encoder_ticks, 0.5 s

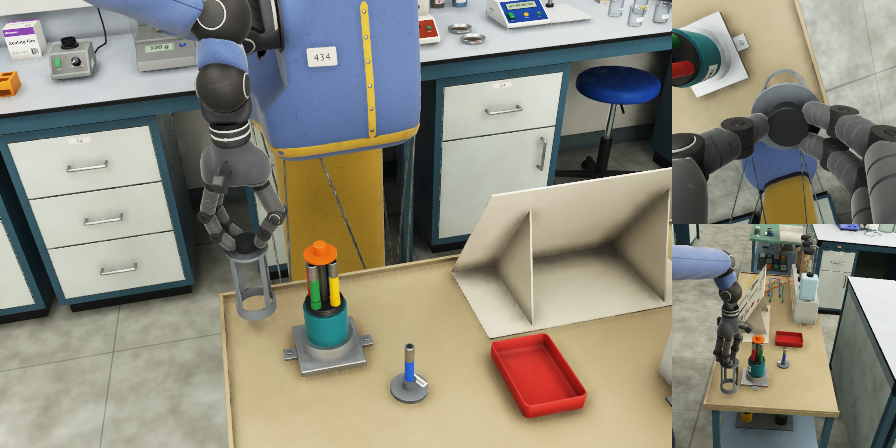R joints 136 46 -131 124 -70 22 -83, 631 -292 991, 0 0 -100, -44 -90 0, 26, tips 0 -24 176, 15 25 177, -15 24 178. Torso joints 590. Camera 1529 -311 1584, -82 16 -55, 22 97 -6
3590,2571,563,3454,1256,2297,1099,26,0,-24,176,15,25,177,-15,24,178,590

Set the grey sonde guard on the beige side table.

3555,2575,555,3464,1275,2251,1131,11,0,5,162,15,4,170,-15,2,169,590
